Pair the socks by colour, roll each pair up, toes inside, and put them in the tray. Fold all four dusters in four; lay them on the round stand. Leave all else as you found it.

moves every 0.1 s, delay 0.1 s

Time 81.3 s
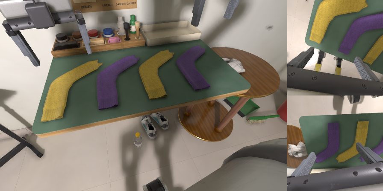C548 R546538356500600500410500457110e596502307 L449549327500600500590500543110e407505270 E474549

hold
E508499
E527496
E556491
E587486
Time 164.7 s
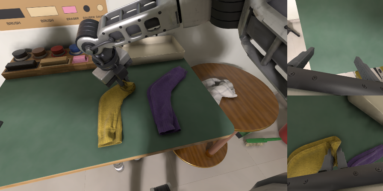C548 R482588345526592528563462567011e536513320 L404568294504597525599500484110e369526217 E485548

R499499499506500495500
R499499499505500495500
R499499499505500495500
R499499499506500495500
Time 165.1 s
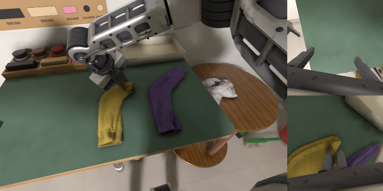C548 R482587344534587536560451564011e530513319 L404568294504597525599500484110e369526217 E485548

R499498499506500495500
R499498498506500494500
R499498498505500494500
R498499499505500495500
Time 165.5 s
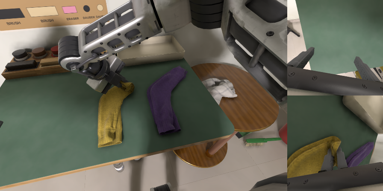C548 R481587344541580544555440558011e524512316 L404568294504597525599500484110e369526216 E485548

R499499499506500495500
R499499499506500495500
R499499499505500495500
R499499498505500495500
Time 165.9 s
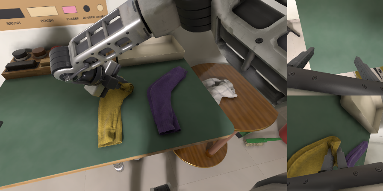C548 R481586343547573550550431553011e518513314 L404568294504597525599500484110e369526217 E485548

R499499499504500496500
R499499499503500497500
hold
hold
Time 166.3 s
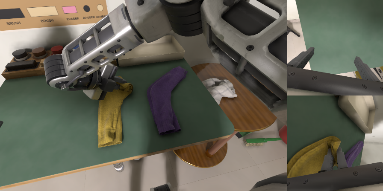C548 R481586343551567554546426549011e515514313 L404568294504597525599500484110e369526217 E485548

hold
R500501500501500499500
R499501499502500499500
R498501499502500498500
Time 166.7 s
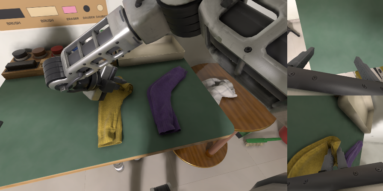C548 R480586343552566555545425548011e515514312 L404568294504597525599500484110e369526216 E485548

R499501499503500497500
R499501498504500497500
R498501498504500497500
hold
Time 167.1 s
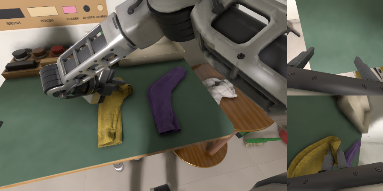C548 R480586342555560558542420544011e511515311 L404568294504597525599500484110e369526217 E485548

R499501499502500498500
hold
hold
hold
